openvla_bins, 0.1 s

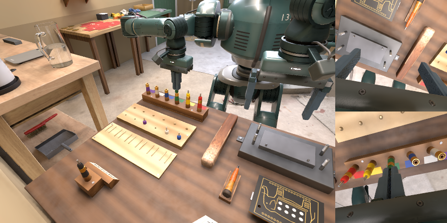R 35 -97 687, 5 79 61, -82 -31 47, 3. L 247 -8 408, 5 79 61, -93 -20 32, 110. Base. Camera 455, -5 -79 -61

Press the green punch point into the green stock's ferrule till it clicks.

128 130 130 128 128 128 1 128 128 128 128 128 128 255 128 128 128
